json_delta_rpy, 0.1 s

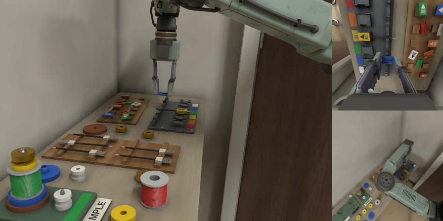R 670 -197 73, 1 0 -100, 99 17 1, 29. Base. Camera 420 617 276, 27 -91 -30, -96 -29 4

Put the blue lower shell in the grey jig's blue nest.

{"arm": {"position": {"x": -14.8, "y": -9.2, "z": -6.3}, "rotation": {"roll": 0.2, "pitch": 0.0, "yaw": -0.3}, "grip": 0.20}}
